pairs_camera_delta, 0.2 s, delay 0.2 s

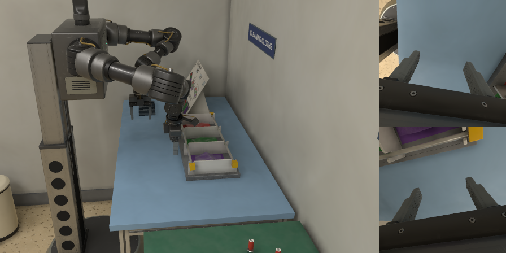R -65 80 1580, -3 80 60, 11 59 -80, 80. L -251 -49 1934, -1 91 41, 99 -4 11, 80. Base. Camera 1662, 1 -91 -41

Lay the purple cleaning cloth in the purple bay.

R: position x=-69 y=+4 z=+3 rotation rx=-12.0 ry=+0.1 rz=-1.2 | L: position x=-1 y=+0 z=+1 rotation rx=+0.0 ry=+0.0 rz=-0.1
